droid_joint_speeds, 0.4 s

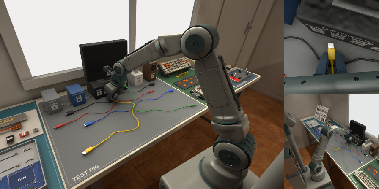R joints -17 28 8 98 -2 30 -4, 619 243 15, 37 20 -91, 48 -88 0, 15. Torso joints 340. Camera -73 477 505, 71 -45 -54, -51 -86 4

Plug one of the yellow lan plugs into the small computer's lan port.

[-0.22, -0.07, -0.21, -0.03, -0.08, 0.08, 0.42, 1.00, 0.000]
